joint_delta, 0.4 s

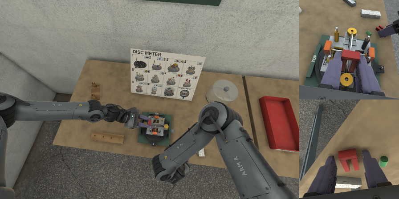R joints 72 -7 -146 111 -79 -40 -90, 253 -177 17, 35 -36 -87, 72 70 0, 46. L joints 74 44 -123 104 -3 14 -129, 395 39 126, 1 -83 -55, -100 0 -3, 27. Torso joints 547. Base. Head 7 66. Camera 219 7 837, 40 5 -91, 12 -99 0

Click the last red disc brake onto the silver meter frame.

R499501499500501498501501 L497496499503500490498490
